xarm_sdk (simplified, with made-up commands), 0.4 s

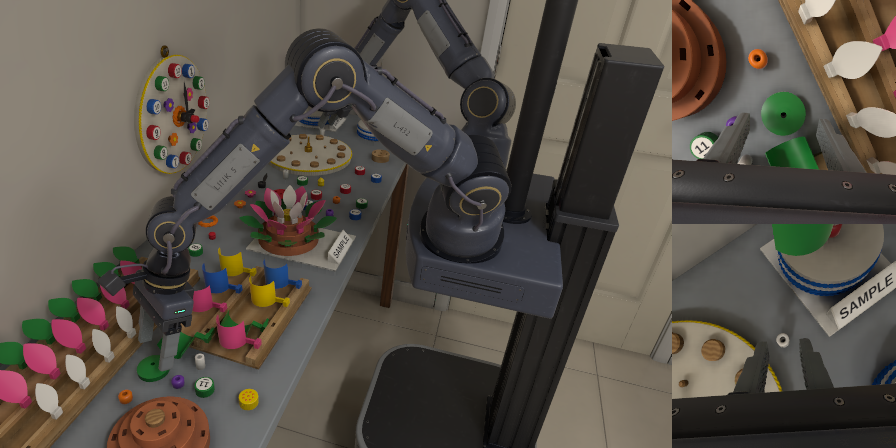R 551 -485 55, 46 -29 -84, -53 -85 0, 31. L 495 545 43, 14 22 -97, 85 -53 0, 68. Base. Camera 52 1056 680, 24 -81 -53, -95 -31 4
right.set_servo_cartesian([550.9, -484.8, 54.5, 179.9, -32.8, -31.8])
right.set_gripper_position(239)
left.set_servo_cartesian([495.5, 545.3, 43.2, -180.0, -14.9, 57.8])
left.set_gripper_position(527)
base.move(0.0, 0.0, 0.0)

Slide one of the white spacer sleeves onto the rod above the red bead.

right.set_servo_cartesian([560.4, -489.0, 35.1, 179.9, -32.8, -31.8])
left.set_servo_cartesian([495.5, 545.3, 43.2, -180.0, -14.9, 57.7])
base.move(-0.1, 0.1, 0.0)
